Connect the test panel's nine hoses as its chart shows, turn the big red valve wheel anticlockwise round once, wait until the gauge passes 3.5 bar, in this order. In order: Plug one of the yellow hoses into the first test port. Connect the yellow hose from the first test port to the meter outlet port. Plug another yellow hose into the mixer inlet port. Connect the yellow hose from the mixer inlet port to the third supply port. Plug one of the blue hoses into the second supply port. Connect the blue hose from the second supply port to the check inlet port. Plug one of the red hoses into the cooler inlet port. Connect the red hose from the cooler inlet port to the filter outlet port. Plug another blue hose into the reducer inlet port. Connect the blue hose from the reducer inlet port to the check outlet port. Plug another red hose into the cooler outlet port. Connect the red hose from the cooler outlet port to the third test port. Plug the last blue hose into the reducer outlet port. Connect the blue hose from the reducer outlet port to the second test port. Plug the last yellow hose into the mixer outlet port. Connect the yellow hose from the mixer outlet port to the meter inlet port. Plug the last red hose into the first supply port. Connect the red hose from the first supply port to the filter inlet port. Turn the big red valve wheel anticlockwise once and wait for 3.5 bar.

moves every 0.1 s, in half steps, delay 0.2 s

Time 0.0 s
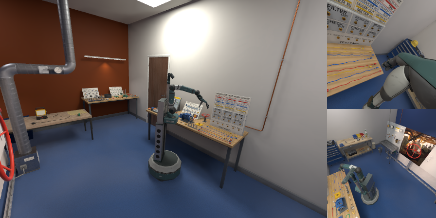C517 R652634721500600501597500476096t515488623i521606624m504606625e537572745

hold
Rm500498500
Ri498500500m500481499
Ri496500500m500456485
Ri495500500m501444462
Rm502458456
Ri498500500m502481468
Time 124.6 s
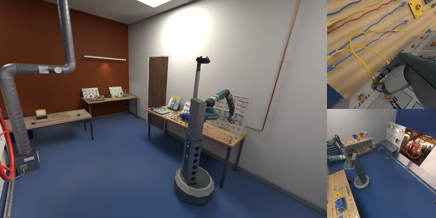C517 R778694736559576471447563557003t518533625i516558626m507545563e713575700

Rt499511497
R500500500499500501500
R504498504497498503500
R507498507497494503500
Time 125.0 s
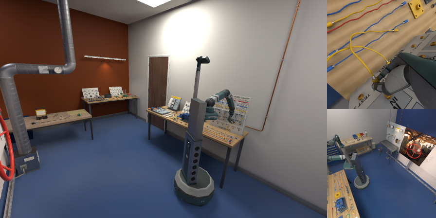C517 R778694736559576471447563557003t517533625i516558626m507545563e713575700

R509500508497494503500
R507500507497496503500
R510498507
R510498507499498501500t499511497i502489496
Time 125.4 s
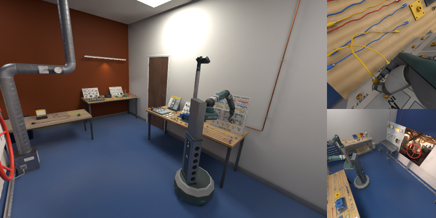C517 R780694737558576471444563554003t517533625i516558626m507545563e714577701

R509500506
R507500507
R507500507
R506500506
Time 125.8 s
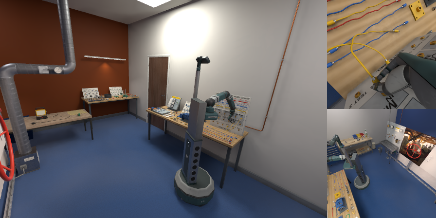C517 R782694739557577471443563552003t515533625i516558626m507545563e714580701

R504500504
Rt501505498
Rt500501501i499501502m500498512
hold
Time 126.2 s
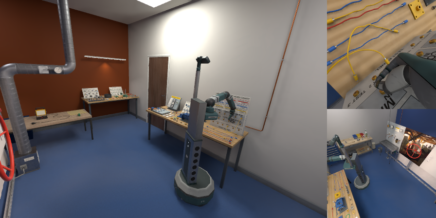C517 R783694740557577471443563552000t515540623i517551624m507545563e714582702

Rt500502501i500499501
Rt500502500
Rt501508497i502491497m500500499
Rt501514495i502485495m500500497
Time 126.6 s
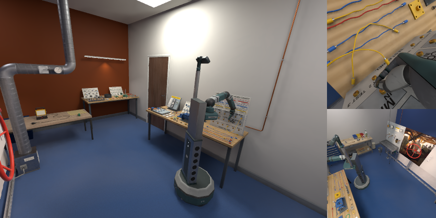C517 R783694740557577471443563553000t515540625i517553626m507543574e714582702

Rt501506498i501494498
Rt501504499i501496499m500500497
Rt501503499m500500497
Rm500500497
R491498492t501501499i500499499m500500499
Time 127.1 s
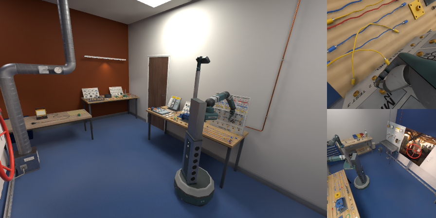C517 R783694740557577471443563553000t515541624i517552626m507543571e714581702

R480494481t500494500i498508501m500500502
R466484469t500488500i497518502m500500505
R454476458500502500500t500488500i498518501
R457446461
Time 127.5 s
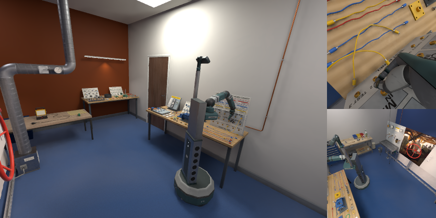C517 R781693738557576471443563553000t515538624i517551625m507543569e714578701

R467412471i500505498
R484394468500510500500
R498392456503522500500
R506414436506534497500
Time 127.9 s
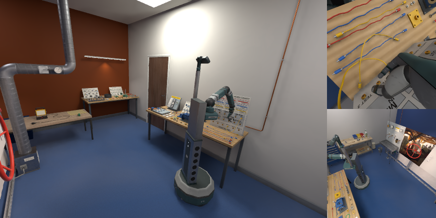C517 R772681730558576471444563553014t515527624i515567626m507543574e709561696

R508448414510546496500
R510468404511552494500
R511476402511554494500
R511478402511554494500t500501500
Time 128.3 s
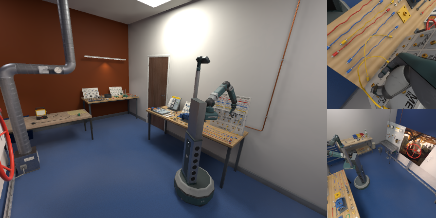C517 R772664717551577461460561568014t515526624i515567626m507544574e703546686

R511478402513552493500
R510478404513552493500
R508478402513552493500
R508476402513552493500
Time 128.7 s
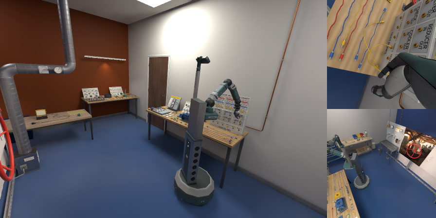C517 R774659695537579451494555583014t515527624i515567626m507544574e701539674

R504476404513552493500
R497478405514552491500
R487478407514552491500
R477476408514552491500
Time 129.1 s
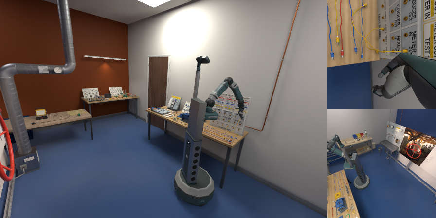C517 R774654675521582447531546583013t515527624i515567626m507544574e697533664

R472476411515550490500
R469476414515550490500
R469478414515550490500
R467478413514552488500
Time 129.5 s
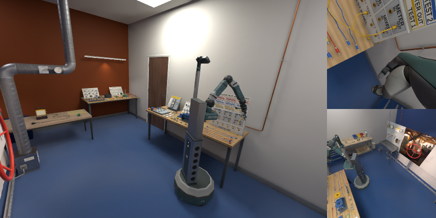C517 R769648654505588453568531566013t515527624i515567626m507544574e688526654

R467478413514550488500
R470478416514548488500
R470478418514548488500
R473482430511540488500
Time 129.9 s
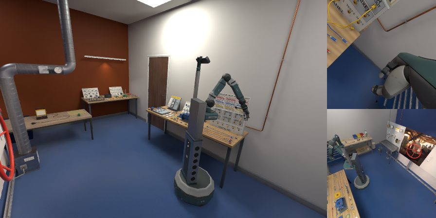C517 R761644637497593463591518538013t515527624i515567626m507544574e679522648

R476486441510534490500
R482490455507524493500
R488492466504516496500
R493496479501510499500
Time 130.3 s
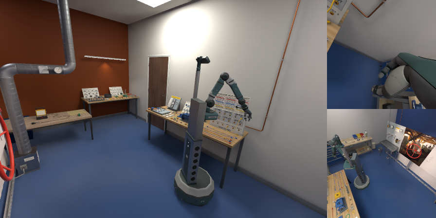C517 R757640625495596473599509513013t515527624i515567626m507544574e674521646

hold
hold
hold
B499500502
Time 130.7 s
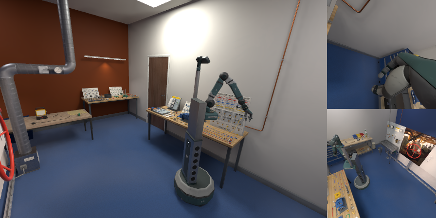C517 R755639621495597475600506505013t515527624i515567626m507544574e673520645

B496500510
B491500523
R499498501 B486500538
B481499551
